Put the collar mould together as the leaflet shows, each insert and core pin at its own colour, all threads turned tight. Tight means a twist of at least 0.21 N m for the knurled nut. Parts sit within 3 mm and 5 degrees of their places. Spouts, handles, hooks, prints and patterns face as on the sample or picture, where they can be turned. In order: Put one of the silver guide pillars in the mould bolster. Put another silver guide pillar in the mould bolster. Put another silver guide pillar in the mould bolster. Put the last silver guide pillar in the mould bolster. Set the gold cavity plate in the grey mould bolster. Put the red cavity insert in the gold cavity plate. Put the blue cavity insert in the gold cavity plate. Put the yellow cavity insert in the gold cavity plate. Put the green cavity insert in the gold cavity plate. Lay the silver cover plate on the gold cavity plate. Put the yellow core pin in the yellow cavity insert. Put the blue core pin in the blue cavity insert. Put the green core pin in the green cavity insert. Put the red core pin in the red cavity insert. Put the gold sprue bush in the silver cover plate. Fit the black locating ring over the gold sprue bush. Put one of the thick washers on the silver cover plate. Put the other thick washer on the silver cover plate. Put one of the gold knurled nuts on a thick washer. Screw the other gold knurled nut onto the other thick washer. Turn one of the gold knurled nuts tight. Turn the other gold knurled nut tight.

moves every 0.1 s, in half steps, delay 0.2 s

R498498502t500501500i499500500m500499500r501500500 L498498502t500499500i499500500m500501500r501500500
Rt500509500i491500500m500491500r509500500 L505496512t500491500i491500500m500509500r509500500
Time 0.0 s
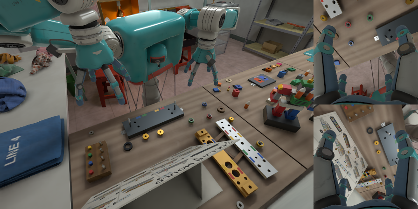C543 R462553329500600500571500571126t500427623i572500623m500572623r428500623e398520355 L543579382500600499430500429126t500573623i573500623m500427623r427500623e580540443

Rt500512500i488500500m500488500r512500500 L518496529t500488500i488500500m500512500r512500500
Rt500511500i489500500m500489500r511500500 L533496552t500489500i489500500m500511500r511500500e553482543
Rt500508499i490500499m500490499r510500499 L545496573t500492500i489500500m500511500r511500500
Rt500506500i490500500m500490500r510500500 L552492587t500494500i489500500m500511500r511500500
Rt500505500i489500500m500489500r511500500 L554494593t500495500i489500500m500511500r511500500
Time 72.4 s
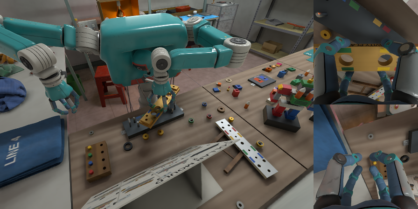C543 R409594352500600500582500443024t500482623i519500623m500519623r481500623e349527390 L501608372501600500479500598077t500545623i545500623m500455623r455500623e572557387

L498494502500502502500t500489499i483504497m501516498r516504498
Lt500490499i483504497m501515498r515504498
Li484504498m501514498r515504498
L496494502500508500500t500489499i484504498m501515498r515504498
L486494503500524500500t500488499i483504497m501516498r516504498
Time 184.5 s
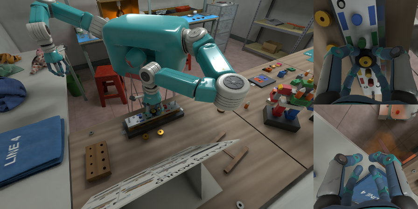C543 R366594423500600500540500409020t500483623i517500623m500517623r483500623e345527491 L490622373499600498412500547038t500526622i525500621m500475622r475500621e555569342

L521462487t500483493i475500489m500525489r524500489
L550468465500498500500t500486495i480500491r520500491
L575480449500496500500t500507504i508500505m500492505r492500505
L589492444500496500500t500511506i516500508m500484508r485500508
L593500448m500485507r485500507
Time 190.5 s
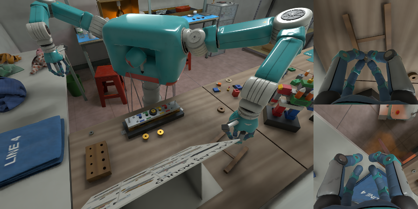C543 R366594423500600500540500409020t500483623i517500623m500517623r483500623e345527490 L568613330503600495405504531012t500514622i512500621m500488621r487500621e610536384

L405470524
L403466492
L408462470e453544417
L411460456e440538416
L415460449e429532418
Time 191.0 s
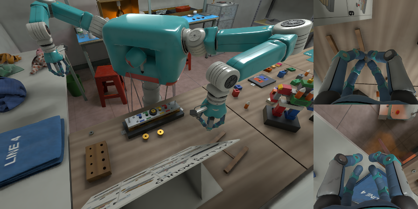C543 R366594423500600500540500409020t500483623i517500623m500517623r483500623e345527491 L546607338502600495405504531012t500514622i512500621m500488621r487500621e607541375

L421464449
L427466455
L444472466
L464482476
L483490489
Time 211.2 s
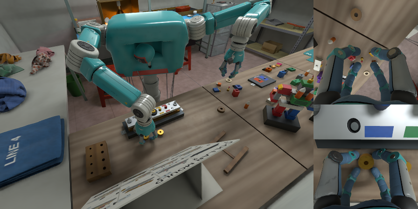C543 R481636345494599510595509469036t500475623i525500623m500524623r475500623e430552376 L586593408500600500402500481031t500522623i522500623m500478623r478500623e628533467

hold
Rt500505500i495500500m500496500r504500500
hold
Rt500505500i495500500m500496500r504500500
Rt500505500i494500500m500496500r505500500
Rm500496500
Rt500499500i499500499m500496500r505500500
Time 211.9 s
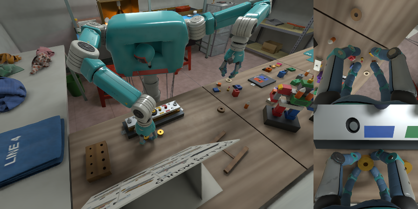C543 R481636346494599510595509469030t500479623i522500623m500522623r477500623e430552376 L586593408500600500402500481031t500522623i522500623m500478623r478500623e628533467

Rt500508496i487500494m500489495r511500495
Rt500516492i477500487m500478488r521500488
Rt500516492i477500487m500479488r521500488
hold
Rr519500489
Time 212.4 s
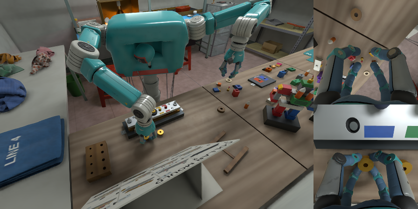C543 R481636346494599510595509469024t500481623i518500623m500518623r482500623e430552376 L586593408500600500402500481031t500522623i522500623m500478623r478500623e628533467

Re492520497
R502496502e478536497
Re480542497
R500496500e484540499
Re484542501
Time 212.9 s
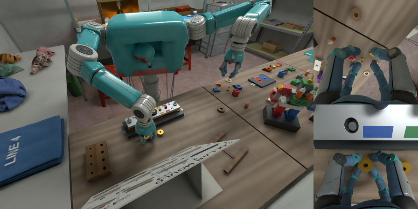C543 R481636346494599510595509469022t500482623i518500623m500518622r482500622e427556376 L586593408500600500402500481031t500522623i522500623m500478623r478500623e628533467

Re486544503
R500486502e490528503
R502468504e492500501
R511448513
R528430532
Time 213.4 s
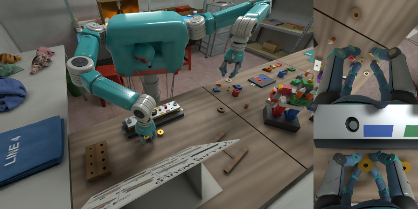C543 R481636346494599510594509469022t500482623i518500623m500518622r482500622e424566376 L586593408500600500402500481031t500522623i522500623m500478623r478500623e628533467

R545428549t500517491i476500486m500477486r522500487
R558438564t500519489i473500483m500474484r525500485
R567450574502498500500t500521487i471500480m500472481r527500482
R571458578
R571464580t500520488i471500481e553480513
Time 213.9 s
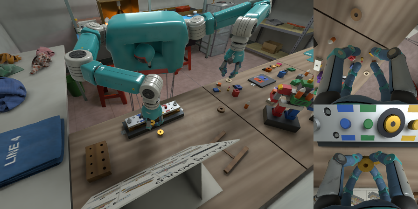C543 R488621353494599510594509468022t500482623i518500623m500518622r482500622e427559376 L586593408500600500402500481031t500522623i522500623m500478623r478500623e628533467

R571468580e561478516
R571472578
R569478574502498500500
R556488561
R535504540
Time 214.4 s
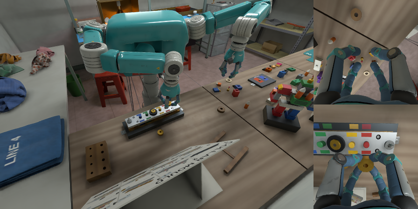C543 R510611377494599510595509469022t500483622i517500622m500518622r482500622e442553380 L586593408500600500402500481031t500522623i522500623m500478623r478500623e628533467

R517512521500500498500
R507508508
hold
hold
R496504502498500498500
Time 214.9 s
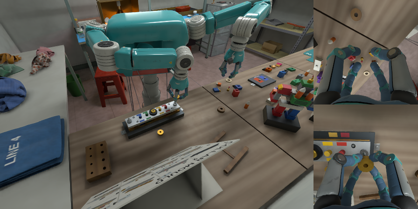C543 R519611386494599511595509470022t500483622i517500622m500518622r482500622e451554384 L586593408500600500402500481031t500522623i522500623m500478623r478500623e628533467

R492510503496500498500
R492514503494500498500
R496514502494500498500
R498516502
R498516502
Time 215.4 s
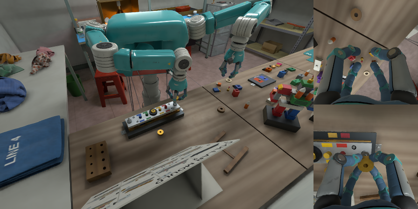C543 R518614386496600508595507470022t500483622i517500622m500518622r482500622e449555383 L586593408500600500402500481031t500522623i522500623m500478623r478500623e628533467

R498516502
R500512502
R500506502
hold
hold
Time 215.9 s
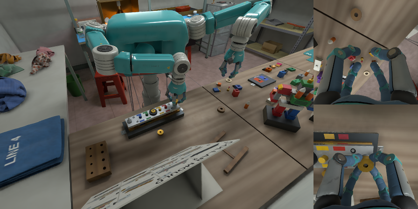C543 R518618386496600507595506470022t500483622i517500622m500518622r482500622e449558383 L586593408500600500402500481031t500522623i522500623m500478623r478500623e628533467

Rt500511495i484500493m500485493r515500493
Rt500501500i499500500m500499500r501500500
Rt500498500i501500500m500501500r499500500
Rt500497500i502500500m500502500r498500500
Rt500497499i503500499m500503499r497500499
Rt500495500i505500500m500505500r495500500
Ri505500500m500505500r495500500
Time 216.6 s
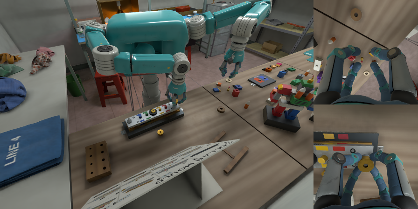C543 R518619386496600507595506470026t500480623i520500623m500520623r480500623e449558383 L586593408500600500402500481031t500522623i522500623m500478623r478500623e628533467

Rr496500501
R500486500t500498501m500502501
R500470500
R496464494498492500500i501500500
R491468485498480498500
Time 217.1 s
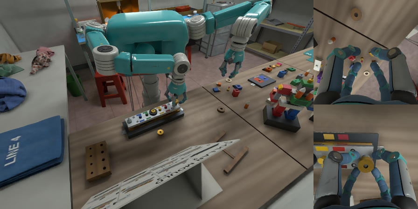C543 R518618386496600507595506470037t500475623i525500623m500525623r475500623e449558383 L586593408500600500402500481031t500522623i522500623m500478623r478500623e628533467

R486478477498470498500e486484493
R482488471498464498500e488486493
R482492469500462500500
R480494467500464498500
R480500469498464498500
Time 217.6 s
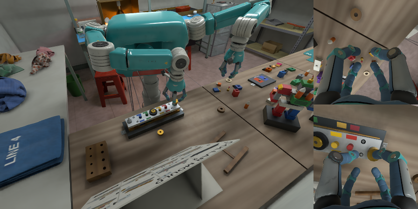C543 R515612381496600504599505490038t500474623i526500623m500526623r474500623e446553381 L586593408500600500402500481031t500522623i522500623m500478623r478500623e628533467

R482500469498464498500
R482498467498464498500
R480498467498464498500
R480500467500464498500
R482502467500464498500
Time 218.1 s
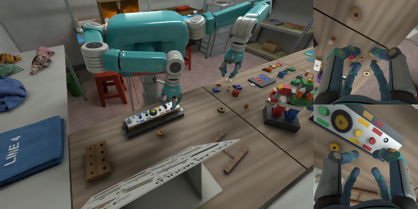C543 R510612373496600502598504522038t500474623i526500623m500526623r474500623e441554379 L586593408500600500402500481031t500522623i522500623m500478623r478500623e628533467

R482502469498464498500
R480504469498464498500
R482508469500464498500
R482510469500464498500
R482514471500464498500
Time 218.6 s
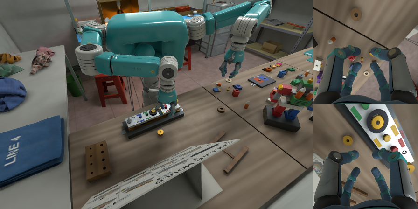C543 R504613363497600500582502557038t500474623i526500623m500526623r474500623e436555378 L586593408500600500402500481031t500522623i522500623m500478623r478500623e628533467

R484518473500464498500
R486522477500464498500e490508499
R487526481500464498500
R489528485500464498500
R493532488500464498500
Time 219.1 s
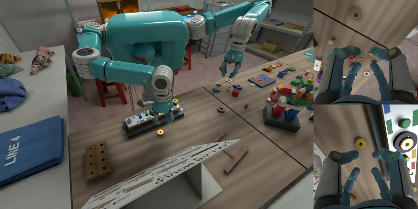C543 R500618355499600500558501581038t500474623i526500623m500526623r474500623e432558377 L586593408500600500402500481031t500522623i522500623m500478623r478500623e628533467

R496534494500470498500
R498532498500482498500
R500524500500492500500
hold
hold
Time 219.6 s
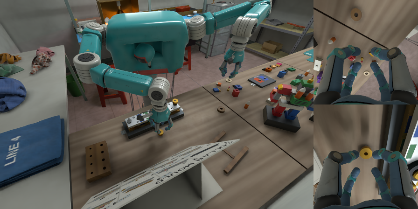C543 R498628352500600500533500594038t500474623i526500623m500526623r474500623e431563377 L586593408500600500402500481031t500522623i522500623m500478623r478500623e628533467

hold
hold
hold
R498508502498500500500
R496520502
R496526502498500500500
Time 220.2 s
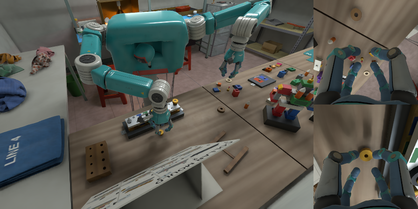C543 R498629352500600500532500595038t500474623i526500623m500526623r474500623e432564377 L586593408500600500402500481031t500522623i522500623m500478623r478500623e628533467

R498524502
R500518502
R500512500
R498506500
hold
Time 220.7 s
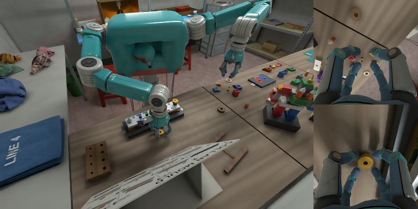C543 R498635352500600499532501595038t500474623i526500623m500526623r474500623e432568378 L586593408500600500402500481031t500522623i522500623m500478623r478500623e628533467

hold
hold
Rt500506500i496500500m500495500r505500500
hold
Rt500506500i496500500m500495500
Rt500505500i495500500m500494500r505500500
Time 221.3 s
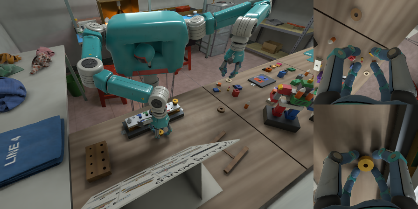C543 R497637352500600499532501595038t500474624i526500623m500526623r475500623e432569378 L586593408500600500402500481031t500522623i522500623m500478623r478500623e628533467

Rt500501500r505500500
Ri495500500m500499499r501500500
R500498502t500507497i493500497m500491496r507500497
R500498502t500516492i482500490m500479489r519500490
Rt500523487i472500482m500470481r530500481
Rt500518491i479500488m500475486r524500487
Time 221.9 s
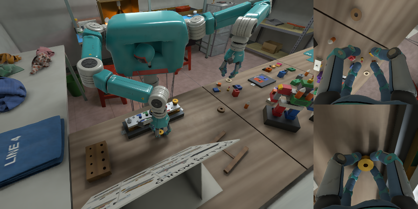C543 R497637352500600499532501595027t500480624i520500624m500521624r479500624e432568378 L586593408500600500402500481031t500522623i522500623m500478623r478500623e628533467

R500486502t500516491i481500489m500477487r522500488
R498470502500496500500t500516492m500477488
R486450503500490500500
R466434506500484500500e459456487
R447428511500480500500t500519490i477500487m500474485r525500486
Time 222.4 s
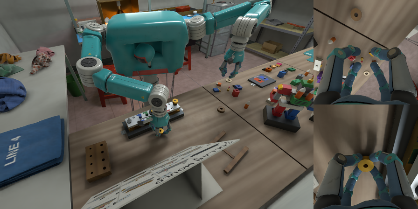C543 R497634352500600499531501595023t500482623i518500622m500519623r481500623e431567378 L586593408500600500402500481031t500522623i522500623m500478623r478500623e628533467

R429434515500478500500t500521488i474500484m500471482r527500483
R419442517500476500500t500522487i472500482m500469480r529500481
R413450520502476500500
R413458520502476500500
R415466518502478500500
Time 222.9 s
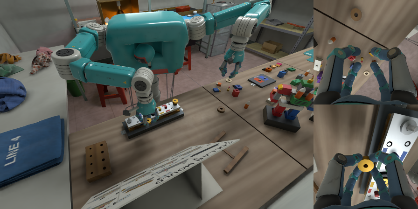C543 R482617355500600499512501599023t500483623i518500622m500519623r482500622e413556375 L586593408500600500402500481031t500522623i522500623m500478623r478500623e628533467

R433482514502484500500
R460504509500492502500e463492510
R484510505e484498505
R496506502
hold
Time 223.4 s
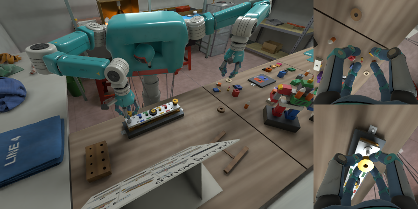C543 R463611359500600500495500600023t500483623i518500622m500519623r482500622e393552378 L585593408500600500402500481031t500522623i522500623m500478623r478500623e628533467

hold
hold
hold
R498502502498500498500
R498508502
R498512500
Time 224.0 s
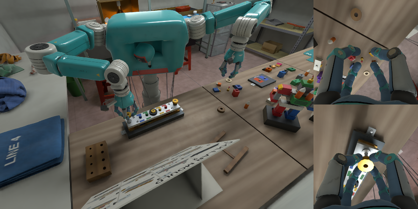C543 R462612359500600500495500600023t500483623i518500622m500519623r482500622e393553378 L586593408500600500402500481031t500522623i522500623m500478623r478500623e628533467

R500512500498500500500
R500512502
R500512502
R500512502
R500508502
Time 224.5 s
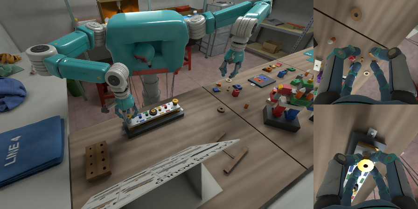C543 R462616359500600498495502600023t500483623i518500622m500519623r482500622e393555378 L586593408500600500402500481031t500522623i522500623m500478623r478500623e628533467

R500504502
hold
R500496502
hold
L498498500500498500500t500504500i504500500m500496500r496500500
L484500497500488500500t500507500i507500500m500493500r493500500
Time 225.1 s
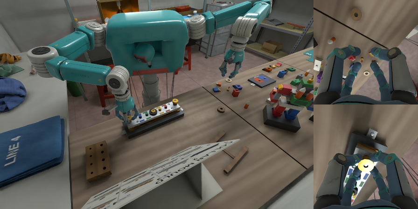C543 R462619359500600498495502600022t500483623i518500622m500519623r482500622e393556378 L586593408500600500402500481031t500522623i522500623m500478623r478500623e628533467

L469502492500476500500
L461504490500468500500
L459506491500466500500
L457506489500466500500
L457506489500466500500
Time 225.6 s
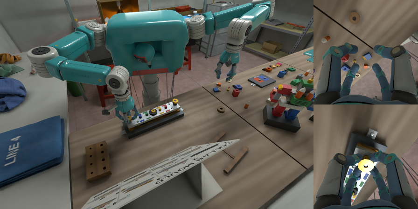C543 R462619359500600498495502600022t500483623i518500622m500519623r482500622e393556378 L580594406500600500406500466043t500529623i528500623m500472623r472500623e628534460

L457506489500464500500e487504451
L457506489500464500500
L457504489500464500500
L459504489500464500500
L457506489500466500500
